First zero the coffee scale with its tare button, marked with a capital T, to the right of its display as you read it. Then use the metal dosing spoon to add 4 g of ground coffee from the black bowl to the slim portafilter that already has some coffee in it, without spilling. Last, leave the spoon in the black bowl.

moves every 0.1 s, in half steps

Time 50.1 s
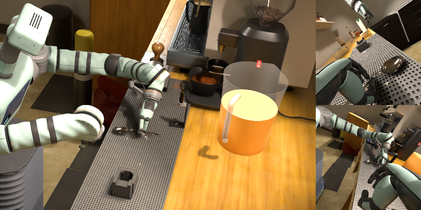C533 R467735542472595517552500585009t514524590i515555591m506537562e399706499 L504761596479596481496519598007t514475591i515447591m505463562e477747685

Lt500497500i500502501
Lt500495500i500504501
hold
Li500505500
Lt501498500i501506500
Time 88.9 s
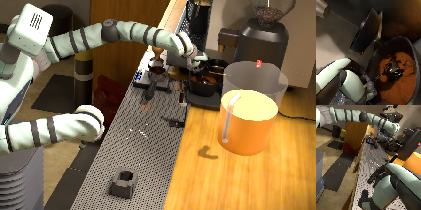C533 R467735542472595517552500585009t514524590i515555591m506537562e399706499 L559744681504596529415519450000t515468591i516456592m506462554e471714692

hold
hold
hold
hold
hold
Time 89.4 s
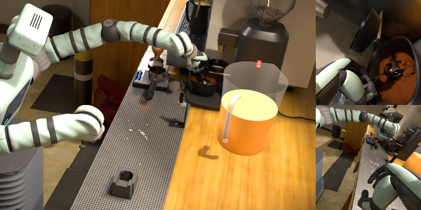C533 R467735542472595517552500585009t514524590i515555591m506537562e399706499 L559744681504596529415519450000t515468591i516456592m506462554e471714692

hold
hold
hold
hold
hold
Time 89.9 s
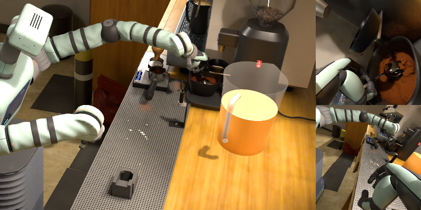C533 R467735542472595517552500585009t514524590i515555591m506537562e399706499 L559744681504596529415519450000t515468591i516456592m506462554e471714692

hold
hold
hold
hold
hold
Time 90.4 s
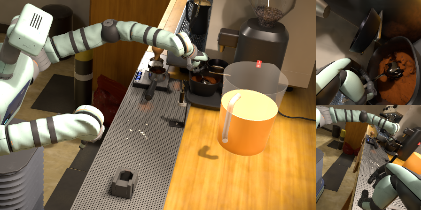C533 R467735542472595517552500585009t514524590i515555591m506537562e399706499 L559744681504596529415519450000t515468591i516456592m506462554e471714692

hold
hold
Lt501498499i500502499
Lt500501500i500499500
hold
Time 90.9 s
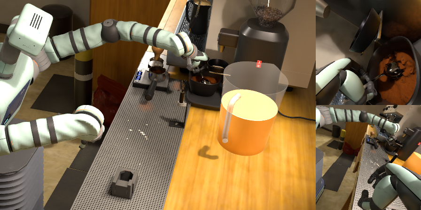C533 R467735542472595517552500585009t514524590i515555591m506537562e399706499 L559744681504596529415519450000t515469591i516456592m506462554e471714692

Lt500502500i500498500
Lt500503500i500497500
Lt500504500i500496500
Lt500507500i499491499m500501503
Lt500504500m500500505
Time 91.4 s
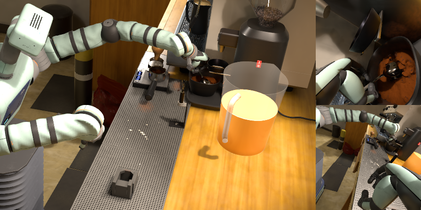C533 R467735542472595517552500585009t514524590i515555591m506537562e399706499 L559744681504596529415519450005t515474591i516449592m506463555e471714692

Li499495500
Lm500500505
Lt499500500
Lm500501503
hold
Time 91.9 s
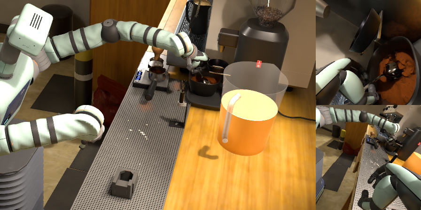C533 R467735542472595517552500585009t514524590i515555591m506537562e399706499 L559744681504596529415519450008t515475591i515446592m506464562e471714692

hold
hold
L496484506
L494470510
L490464512
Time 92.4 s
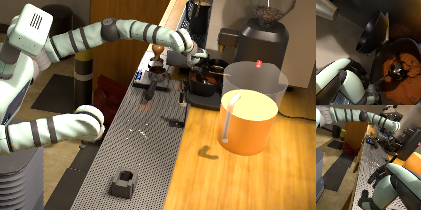C533 R467735542472595517552500585009t514524590i515555591m506537562e399706499 L559741682504596529415519450008t514475591i515446592m506464562e470713692

L484460512
L474452514
L462446518
L444446514
L432450510
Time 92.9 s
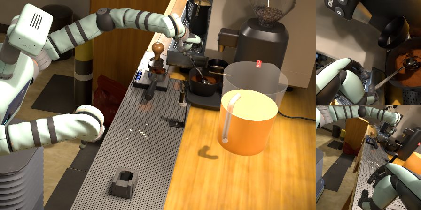C533 R467735542472594517552500585009t514524590i515555591m506537562e399706499 L550729685505596529415519450008t514475591i515446592m506464562e465706700

L436462506e468470536
L448474504e474474524
L470486502500500502500
L490494502
hold
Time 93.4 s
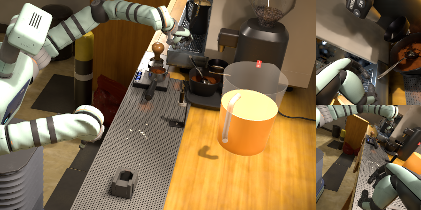C533 R467735542472595517552500585009t514524590i515555591m506537562e399706499 L539723686505595529415519451008t514475591i515446592m506464562e459701707

hold
hold
L476490492t500505500i499495499
L450482482t499510500i498490499
L432474476t498514501i498485500
